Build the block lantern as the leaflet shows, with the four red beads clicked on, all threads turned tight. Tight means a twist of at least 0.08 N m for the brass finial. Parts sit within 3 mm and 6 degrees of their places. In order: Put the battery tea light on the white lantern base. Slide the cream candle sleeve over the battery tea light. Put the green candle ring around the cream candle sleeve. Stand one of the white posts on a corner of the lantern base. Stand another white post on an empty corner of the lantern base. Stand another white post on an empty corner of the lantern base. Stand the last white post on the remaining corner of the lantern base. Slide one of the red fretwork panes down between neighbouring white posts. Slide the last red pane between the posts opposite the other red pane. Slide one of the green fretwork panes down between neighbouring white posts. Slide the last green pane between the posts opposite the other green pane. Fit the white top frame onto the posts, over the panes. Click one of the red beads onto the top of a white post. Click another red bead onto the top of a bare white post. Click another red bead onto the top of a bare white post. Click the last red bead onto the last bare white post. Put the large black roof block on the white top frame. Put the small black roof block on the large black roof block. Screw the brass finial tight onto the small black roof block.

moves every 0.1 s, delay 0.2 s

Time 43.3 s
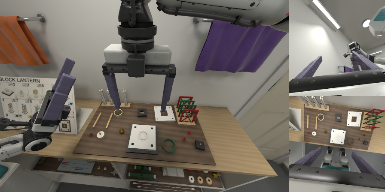C540 R496559302500600500600500492128e568502284 L451530313560427533552504415128e363553239 E504540

L511531503536487534500
L506530504537489532500
L505527499538493529500
L507522488540499524500
L512517474542507520500
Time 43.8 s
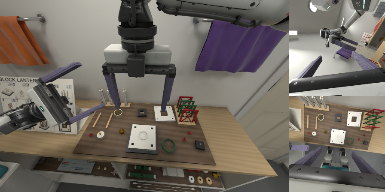C540 R496559302500600500600500492128e568502284 L459545312592464514538585464128e362548240 E504540

L515514460542515516500
L513516451542520514500
L508521450541523513500e502502509
L502526456539524512500e503502512
L495529464536524512500e503503511
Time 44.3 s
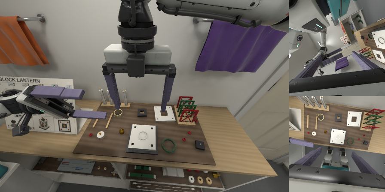C540 R496559302500600500600500492128e568502284 L465555296598500483507592539128e363550242 E504540

L489531472534524512500e503503511
L485531481532523512500e504501513
L481530489530522513500e503500511
L478528496528521513500e504500512
L477525502526520513500e504500512
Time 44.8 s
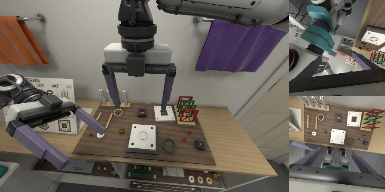C540 R496559302500600500600500492128e568502284 L461571278579543456520549585128e364550248 E504540

L476521507524519513500e502498509
L475517511522518513500e503498510
L474513514520516513500e503497509
L475509516518514512500e503497508
L477506516516513512500e502496507
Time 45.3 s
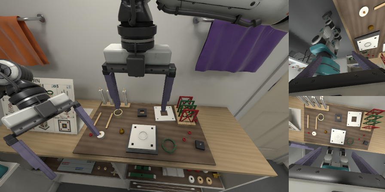C540 R496559302500600500600500492128e568502284 L448584280547580463547513587128e366549253 E504540

L478503516514512512500e503496508
L480500517513510511500e503496508
L482498516512509510500e502496506
L483497514510508509500
L485496513509507508500
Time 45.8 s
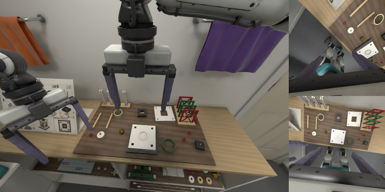C540 R496559302500600500600500492128e568502284 L436587289521596481565501576128e367547257 E504540

L487496511507505508500
L489496509506504507500
L491496508505504505500
L494496506504503504500
L496498504
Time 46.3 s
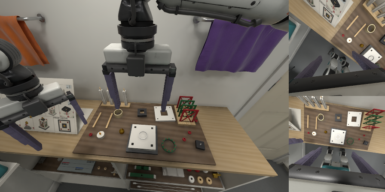C540 R496559302500600500600500492128e568502284 L428585296504600496574500567128e368546259 E504540

L498499502501501501500
hold
hold
hold
R514503497 L504509506500490500500e501501503
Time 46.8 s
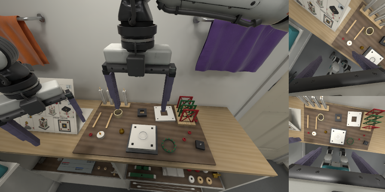C540 R496559302500600500600500492128e568502284 L426583298500600500576500564128e368545260 E504540

R529506494 L508519512500478500500e504504507
R544508492 L514527517500467501500e508510514
R554510490 L518535521500460500460
R559511488 L519539523501456500460
R560511488 L518539524501455500460
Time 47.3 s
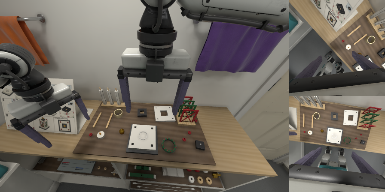C540 R507561300500600500600500492128e580503282 L429591303500600500553500585128e370548263 E504540

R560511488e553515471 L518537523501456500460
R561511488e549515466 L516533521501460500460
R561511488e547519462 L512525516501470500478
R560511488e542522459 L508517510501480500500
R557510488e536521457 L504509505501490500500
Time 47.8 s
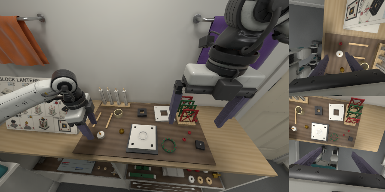C540 R540567293499600501600501492128e610512267 L439611315500600499475500597060e379558273 E504540

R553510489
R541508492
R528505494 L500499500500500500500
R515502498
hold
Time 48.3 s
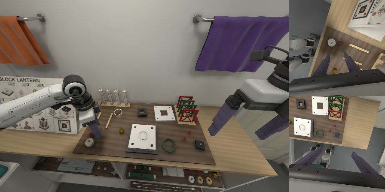C540 R569573287499600500600501492128e629524245 L441616318500600500457500590058e381560275 E504540

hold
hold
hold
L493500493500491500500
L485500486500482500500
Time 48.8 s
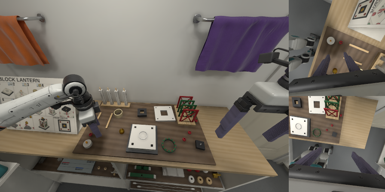C540 R573573286500600500600500492128e630525242 L442616318500600500457500590058e381560275 E504540

L478500480500475500500
L475500477500471500500
L479500481500475500500
L486500487500483500500
R500500500 L493500493499491500500
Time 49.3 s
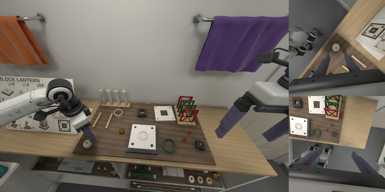C540 R573573286500600500600500492128e630525242 L433616310500600500428500569058e373557265 E504540

hold
hold
L500514501
L500526500
L500529500
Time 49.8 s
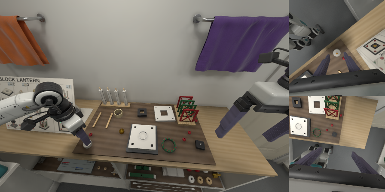C540 R573573286500600500600500492128e630525242 L429616306500600500417500556058e370555260 E504540

L500525500
L500515500
hold
hold
L499499500500500500475
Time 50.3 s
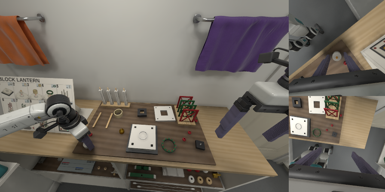C540 R573573286500600500600500492128e630525242 L429628306500600499418500557058e371559259 E504540

hold
L500500500
hold
hold
hold
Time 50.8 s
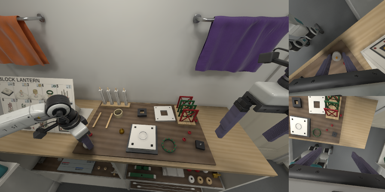C540 R573573286500600500600500492128e630525242 L429628307500600500418500557037e370559259 E504540

hold
L500500500500500500497
L500500500500500500497
L500500500500500500497
L500500500500500500497
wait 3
L502489500
L506479501
L521480503
L536486505
L549490506e530513539
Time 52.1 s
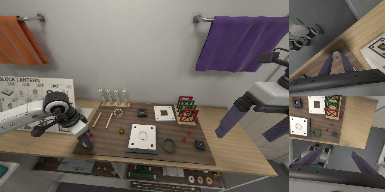C540 R573573286500600500600500492128e630525242 L430624307500600500418500557037e371558260 E504540

L556490507
L559490507e543508543
L560490507501500499500e545497541
L559490507e545487538
L559490507e546483534
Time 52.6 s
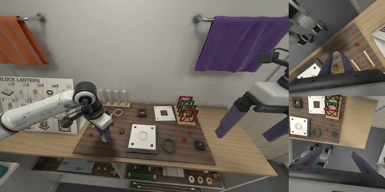C540 R573573286500600500600500492128e630525242 L457617310499600499418500557037e389564281 E504540

L557490507e548482529
L554492506e548488522
L544497505
L533503504
L518511503
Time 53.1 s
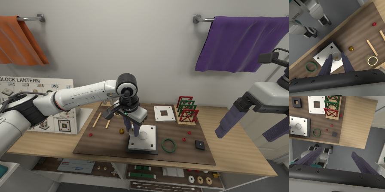C540 R573573286500600500600500492128e630525242 L488612313499600500418500557037e416557299 E504540

L506517501
L501513500
hold
hold
hold
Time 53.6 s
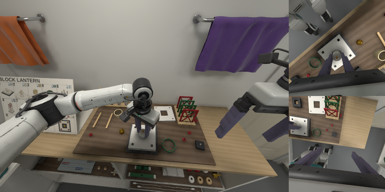C540 R573574286500600500600500492128e630525242 L498618314500600500418500557037e424559300 E504540

L499504500
L499507499
L500508499
L500507500
hold
